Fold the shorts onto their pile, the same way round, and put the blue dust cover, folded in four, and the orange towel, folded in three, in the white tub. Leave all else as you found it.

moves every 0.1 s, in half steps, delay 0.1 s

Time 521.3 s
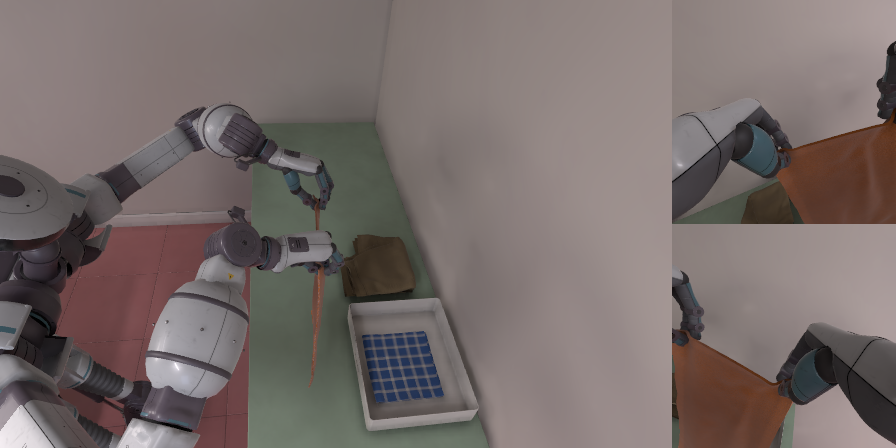C543 R505686413530590531593465512000t515545653i527561654m506564655e432685288 L499684466536591481407535489000t521447651i530428655m506431654e401696563

hold
hold
hold
hold
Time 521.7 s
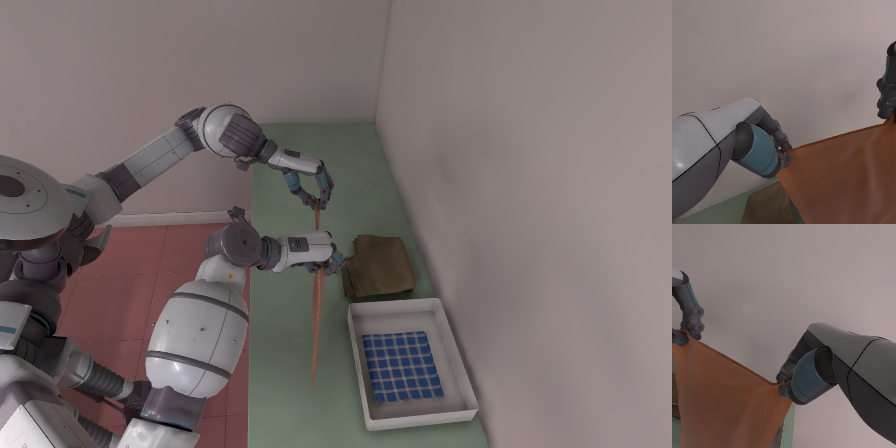C543 R505686413530590531593465512000t515545653i527561654m506564655e432685288 L499684466536591481407535489000t521447651i530428655m506431654e401696563

hold
R509492491 L509490491
R519482484 L519482484
R523478479e493490495 L522480478
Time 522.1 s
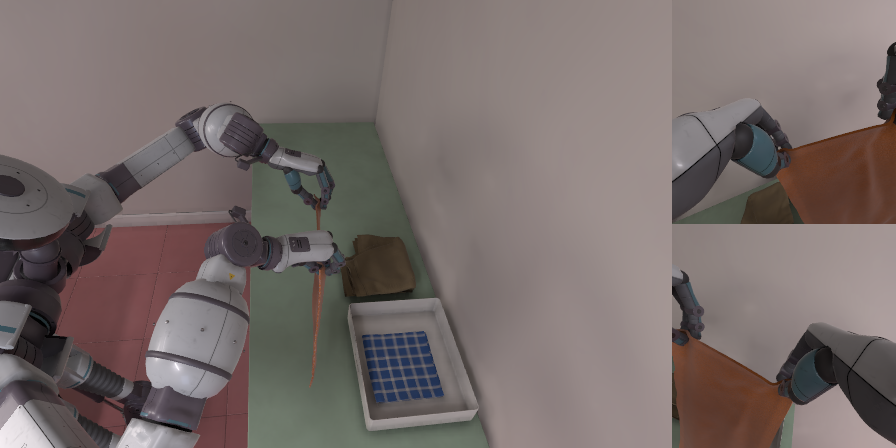C543 R506685413530590531593465512000t515545653i527561654m506564655e432685288 L500683466536591481407535488000t521447651i530428655m506431654e402696563

R522480478 L524482477498500501500
R521480480 L522480478
R519480484 L519478484e517480480
R511488490 L511488490
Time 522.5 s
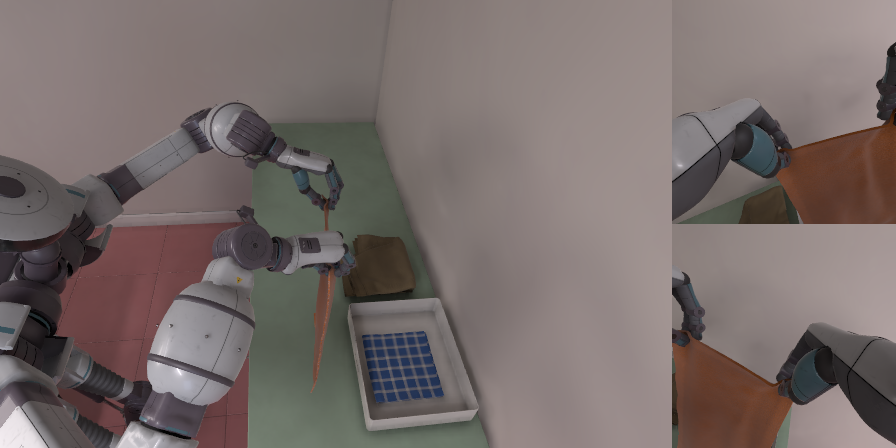C543 R511681408529590531593466512000t515545653i527561654m506564655e431684287 L505679460536591480407534488000t521447651i530428655m506431654e407694558

hold
hold
hold
hold
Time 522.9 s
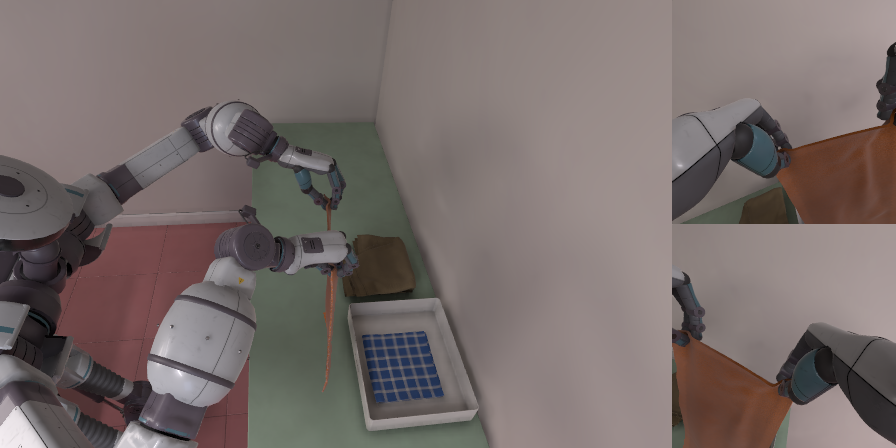C543 R511680407530590531593466512000t515545653i527561654m506564655e431684287 L506678460536591480407534488000t521447651i530428655m506431654e408692556

hold
R500500500501500502500 B502500500
B510499500
B524499500
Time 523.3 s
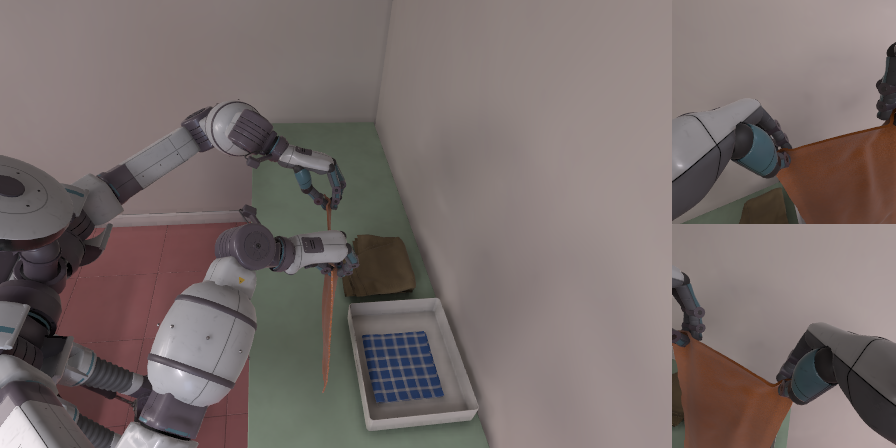C543 R512679407529590532593466511000t515545653i527561654m506564655e431683287 L506678460536591480407534488000t521447651i530428655m506431654e409692556

B539498500
B551497500
B557497501
B558497501
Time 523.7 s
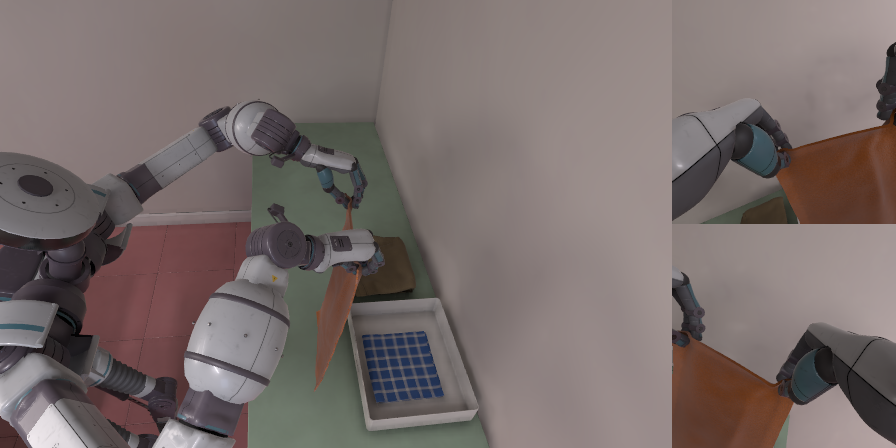C543 R529680409529590532593466511000t515545653i527561654m506564655e446683288 L524678461536591480407534488000t521447651i530428655m506431654e423692557

B554497500
B545498500
B532498500
L488494499 B517499500
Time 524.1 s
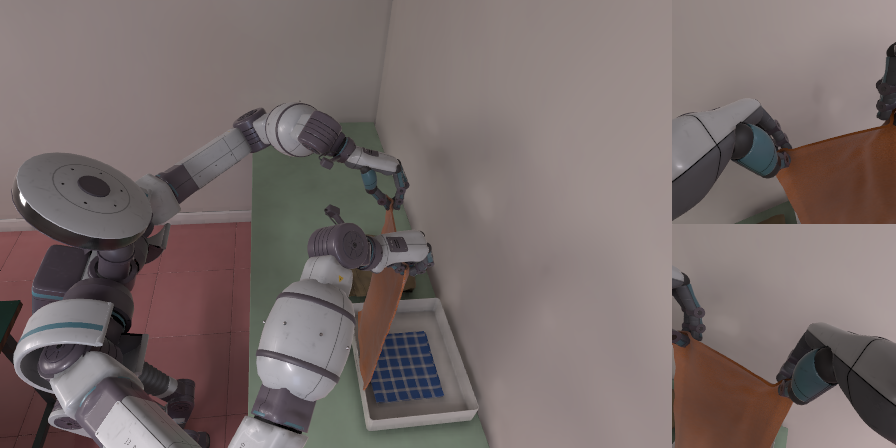C543 R553680411528591532594467512000t515545653i527561654m506564655e469683290 L548679463535591480407534488000t521447651i530428655m506431654e447692559

hold
hold
hold
hold
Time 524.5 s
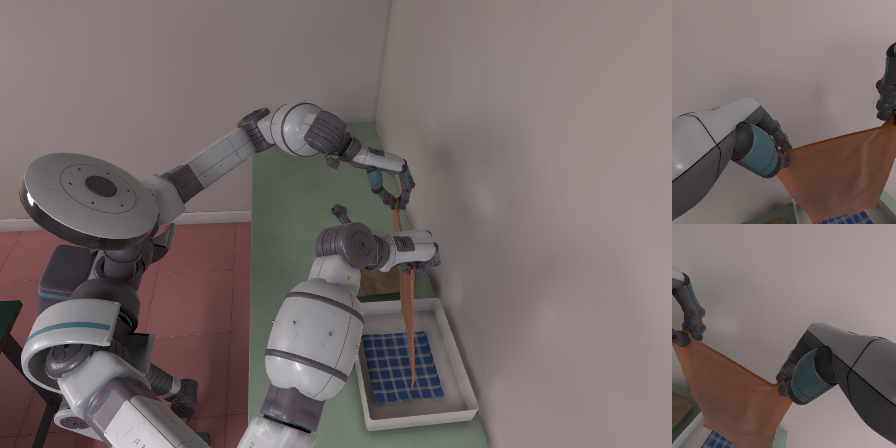C543 R554680411529590532593466512000t515545653i527561654m506564655e474683291 L549678463536591480407534488000t521447651i530428655m506431654e451692559

hold
hold
hold
hold
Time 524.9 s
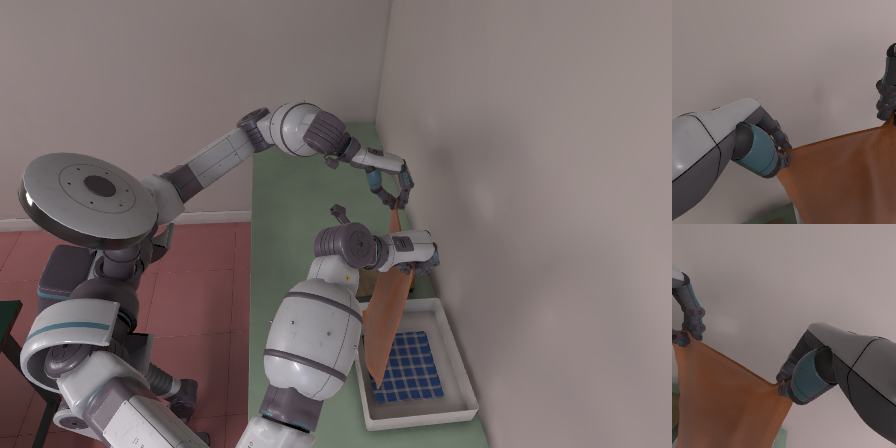C543 R555680411529590532593466512000t515545653i527561654m506564655e474684291 L549678463536591480407534488000t521447651i530428655m506431654e451692560

hold
hold
hold
hold
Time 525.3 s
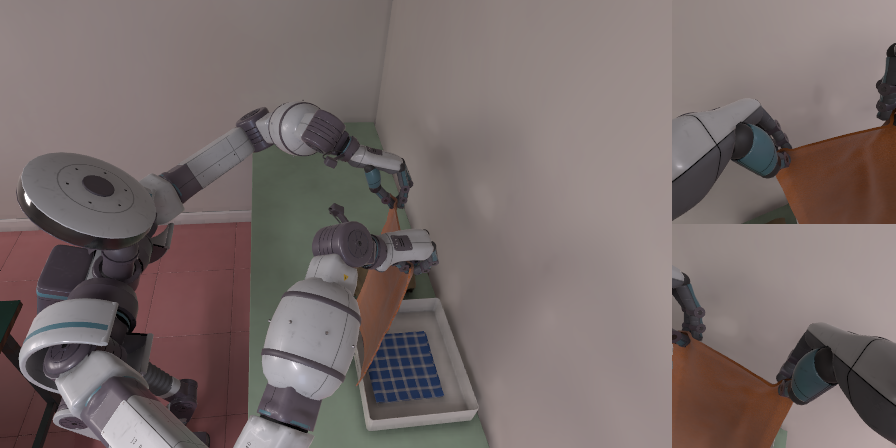C543 R554679411529590532593466512000t515545653i527561654m506564655e474683291 L548678463536591480407534488000t521447651i530428655m506431654e451692559

hold
hold
hold
hold
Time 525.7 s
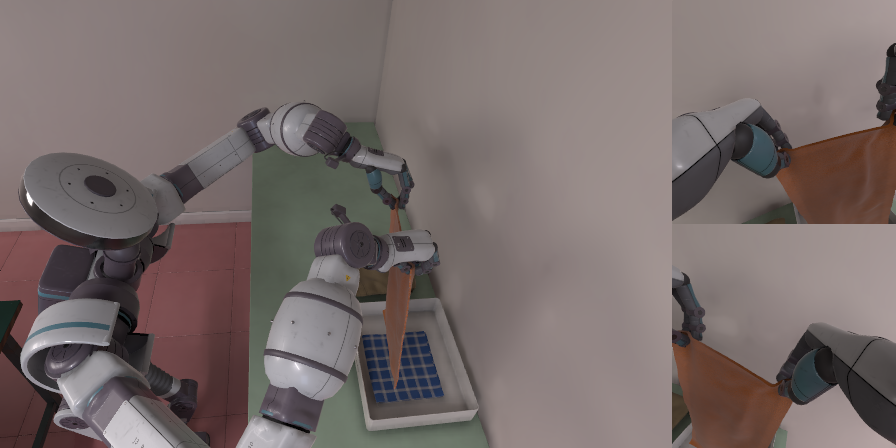C543 R554680411529590532593466512000t515545653i527561654m506564655e474684291 L549678463536591480407534488000t521447651i530428655m506431654e451692560

hold
hold
hold
hold
